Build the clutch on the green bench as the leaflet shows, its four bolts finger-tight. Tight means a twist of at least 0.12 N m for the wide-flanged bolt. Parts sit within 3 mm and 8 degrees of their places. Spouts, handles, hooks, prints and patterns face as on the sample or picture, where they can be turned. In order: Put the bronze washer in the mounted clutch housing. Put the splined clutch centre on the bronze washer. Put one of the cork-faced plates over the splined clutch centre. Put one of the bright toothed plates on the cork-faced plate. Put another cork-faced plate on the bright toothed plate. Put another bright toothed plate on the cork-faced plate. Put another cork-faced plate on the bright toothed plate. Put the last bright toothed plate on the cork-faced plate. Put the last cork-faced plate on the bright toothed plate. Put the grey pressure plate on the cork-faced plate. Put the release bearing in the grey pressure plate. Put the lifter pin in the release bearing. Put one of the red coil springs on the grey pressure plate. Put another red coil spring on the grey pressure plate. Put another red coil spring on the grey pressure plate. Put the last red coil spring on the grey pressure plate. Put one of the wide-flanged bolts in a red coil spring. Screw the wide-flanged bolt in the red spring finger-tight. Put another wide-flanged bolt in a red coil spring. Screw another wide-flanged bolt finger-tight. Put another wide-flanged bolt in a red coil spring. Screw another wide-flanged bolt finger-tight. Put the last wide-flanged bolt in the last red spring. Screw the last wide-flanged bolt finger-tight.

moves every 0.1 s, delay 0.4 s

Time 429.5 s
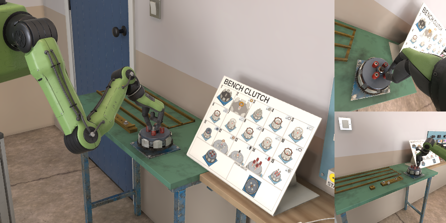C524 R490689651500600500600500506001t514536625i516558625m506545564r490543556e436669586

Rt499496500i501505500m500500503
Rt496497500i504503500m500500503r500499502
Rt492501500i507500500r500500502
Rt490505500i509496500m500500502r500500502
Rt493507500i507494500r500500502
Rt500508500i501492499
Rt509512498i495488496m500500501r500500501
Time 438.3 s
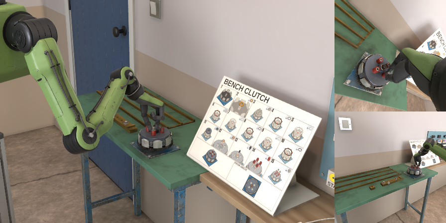C524 R490689651509598481591500542002t515534625i516558627m506544574r490541566e435670587

Ri507467481m500500497
Rm500500497r500500497
Rm500500497r500501497
R500500501501502501500
R500500500503507501500m500500497r500501497
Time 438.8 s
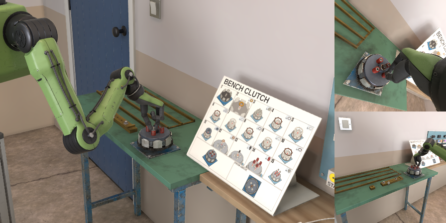C524 R490689651509598481591500541000t515536624i516556625m507544570r490541562e435670587

R501500499506511502500
R501500499507513502500m500500497r500501498
R500500499507514502500
R500500499507514502500
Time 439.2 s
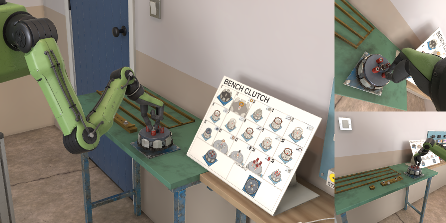C524 R490689651508598481591500541000t515536624i516556625m507544567r490541558e435670587

R500500499507513502500
R500500498507512501500t508530487i505474487m500501499r500501500
R500500498507512501500t508522492i503481492r500501499
R500500498507511501500t509519494i502484494
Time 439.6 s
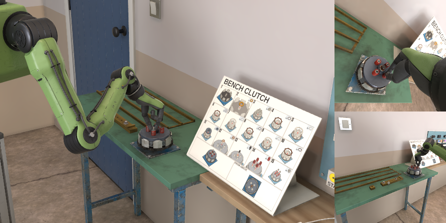C524 R490689651503599490597499524000t513537624i516556625m507544563r490543556e436670587

R500500498507511500500t509522492i503481492
R499500498508510500500t510527489i504478490
R499501498508509499500t511530487i505474488r500500501
R500501498507508499500t512532485i506471485
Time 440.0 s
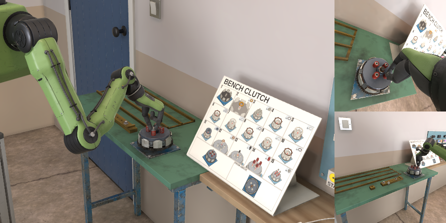C524 R490689651500600500600500505000t511537624i516556625m507545562r490543555e436669586

R500501498506507500500t513535482i506468482
R500500499504505500500t514536481i506467481
Rt515536481
hold
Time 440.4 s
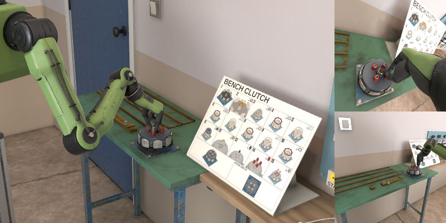C524 R490689651502599512600500491000t510537624i517556626m507545562r490544555e436669584

hold
R500500499501504501500
R500500498503508502500t517536481
R500500498504511503500
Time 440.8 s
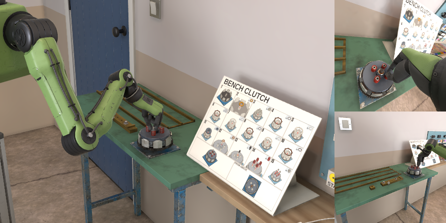C524 R490689651503598517599500484000t509538624i517556626m507545562r490544556e435668582

R500501498504511503500
R500501499505511502500
R499500499504510502500t518536480i506467481
R499500499502506501500
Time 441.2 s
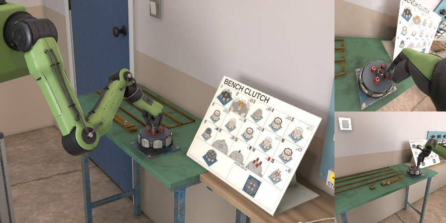C524 R490689650503598519598501479000t509538624i517556626m507545562r490544556e435668582

R500501499501503501500t519536480
hold
hold
Rt516529487i504474487
